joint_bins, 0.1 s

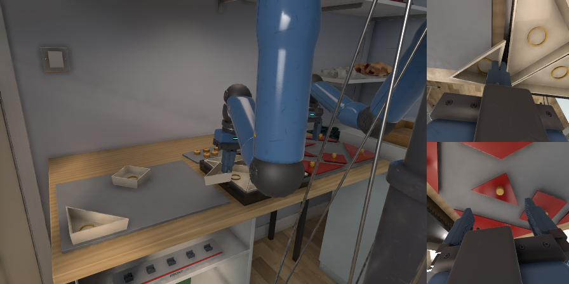R joints -2 18 91 0 -109 2, 540 -199 87, 0 0 -100, 0 -100 0, 94. L joints -6 -14 126 -6 -113 10, 335 211 80, -1 10 -99, 11 -99 -10, 2. Torso joints 734. Base. Camera -385 472 438, 90 -27 -33, -28 -96 3

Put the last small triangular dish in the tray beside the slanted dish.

128 128 128 128 128 128 255 116 139 118 128 127 121 0 128 128 128 128
